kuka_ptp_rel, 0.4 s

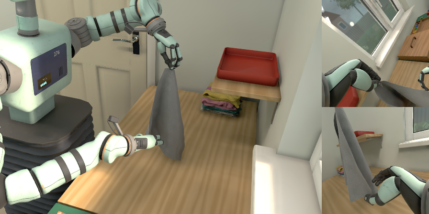R joints 44 52 -48 111 72 -31 71, 485 -34 158, -16 83 -53, 98 21 4, 34, tips 13 17 104, 18 62 105, 3 63 105. L joints 101 56 -60 110 96 -89 82, 523 46 394, 16 -7 -98, -90 40 -18, 0, tips 9 -38 102, 15 -46 105, 3 -47 104. Torso joints 230. Base. Camera 727 -720 723, -25 82 -52, 95 30 2

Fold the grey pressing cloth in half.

R: PTP_REL {A1 -0.36, A2 -2.53, A3 -0.05, A4 -0.63, A5 -3.03, A6 -1.02, A7 1.84}
R: GRIP(33.4)
R: SET_thumb({thumb_x 0.0, thumb_y 2.1, thumb_z 0.0})
R: SET_index({index_x 0.0, index_y -1.2, index_z 0.0})
R: SET_middle({middle_x 0.0, middle_y -2.2, middle_z 0.0})
